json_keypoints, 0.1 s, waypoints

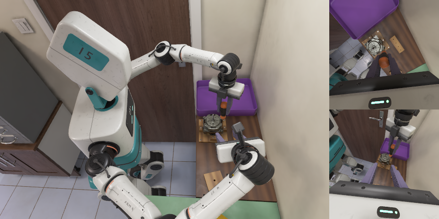R 505 -183 323, -1 77 -63, 100 0 0, 50. L 550 5 232, 0 0 -100, 80 -60 0, 29. Base. Camera 347 -581 970, -6 66 -75, 99 -8 -15
{"right": {"points": [505.4, -276.0, 399.6, 469.8, -183.5, 323.5, 539.6, -183.2, 323.3]}, "left": {"points": [550.5, 5.0, 352.0, 569.8, -9.8, 232.0, 530.3, 19.8, 232.1]}, "base": [0.0, 0.0, 0.000]}

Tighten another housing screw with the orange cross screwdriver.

{"right": {"points": [505.6, -277.3, 398.3, 470.1, -184.0, 323.1, 539.9, -183.7, 323.0]}, "left": {"points": [548.3, 7.0, 348.0, 548.4, -2.9, 228.0, 548.0, 17.2, 228.1]}, "base": [0.2, 0.0, 0.000]}
